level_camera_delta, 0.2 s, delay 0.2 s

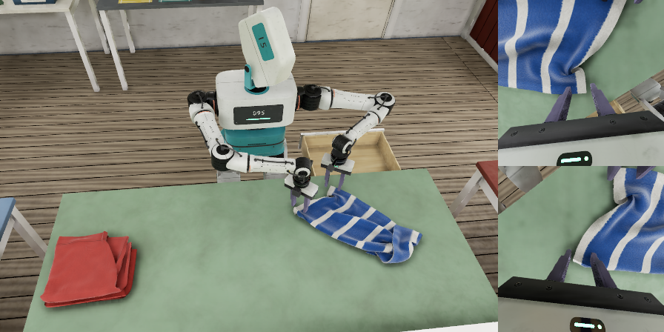R 234 1289 902, 8 100 1, 81 -6 -59, 48. L 395 1290 1017, 5 100 -2, -91 6 42, 48. Base. Camera 2125, 1 75 66, 100 -1 0

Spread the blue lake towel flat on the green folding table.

R497515502500497500500 L498515500500501500500 B500500500
